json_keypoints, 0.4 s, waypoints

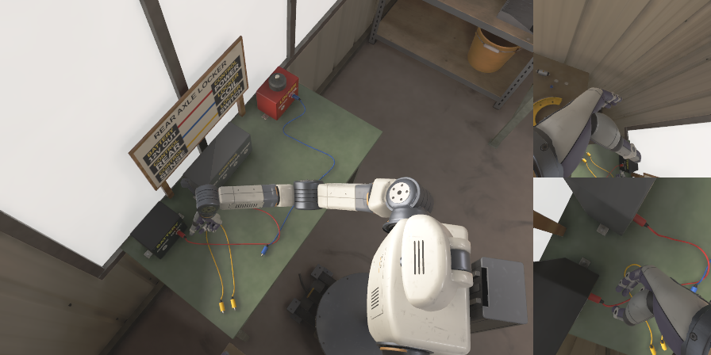R 698 -153 829, 46 59 -67, -36 -57 -74, 26, tips 15 26 124, 24 67 126, 6 67 126, -10 41 65, -22 40 58. L 471 279 1371, 79 -54 -29, -42 -82 38, 96, tips 15 12 123, 21 -106 124, 4 -106 125, -13 -107 122, -28 -104 102. Base. Camera 337 229 2265, 10 -39 -92, -99 -16 -4
{"right": {"points": [643.3, -223.8, 909.4, 706.2, -140.0, 846.5, 689.7, -166.3, 812.1], "thumb": [14.8, 26.1, 124.4], "index": [24.0, 67.5, 125.6], "middle": [5.8, 67.4, 125.9], "ring": [-10.2, 40.9, 64.8], "little": [-21.8, 39.5, 58.4]}, "left": {"points": [376.2, 343.6, 1404.9, 446.5, 231.0, 1393.0, 495.6, 326.1, 1348.4], "thumb": [15.0, 12.0, 123.1], "index": [21.1, -105.6, 124.2], "middle": [4.0, -106.2, 125.3], "ring": [-12.6, -106.9, 121.5], "little": [-28.2, -104.4, 102.2]}, "base": [0.0, 0.0, 0.000]}

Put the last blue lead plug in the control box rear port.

{"right": {"points": [603.7, -189.3, 935.7, 664.2, -130.4, 847.2, 654.1, -170.6, 825.9], "thumb": [14.7, 26.2, 124.4], "index": [24.0, 67.4, 125.7], "middle": [5.8, 67.5, 125.8], "ring": [-10.2, 39.9, 65.8], "little": [-21.0, 39.6, 59.5]}, "left": {"points": [376.7, 344.5, 1404.6, 447.1, 232.0, 1392.7, 496.1, 327.1, 1348.0]}, "base": [0.2, -0.1, 0.000]}
